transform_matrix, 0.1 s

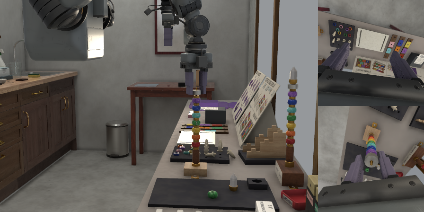R 414 21 1081, 0 0 -100, 88 47 0, 38. L 295 445 1233, 0 0 -100, 0 100 0, 94. Base. Camera 409 -1334 1242, -9 98 -15, 100 9 0
right matrix: -0.474 0.881 -0.001 0.414 0.881 0.474 -0.001 0.021 -0.001 -0.002 -1.000 1.081; gripper: 0.038
left matrix: -1.000 0.000 0.000 0.295 0.000 1.000 0.000 0.445 0.000 0.000 -1.000 1.233; gripper: 0.094
base: 0.000 0.000 0.000

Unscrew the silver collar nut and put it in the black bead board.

right matrix: -0.023 1.000 0.007 0.415 1.000 0.023 -0.002 0.021 -0.002 0.007 -1.000 1.081
base: 0.000 0.000 -0.001
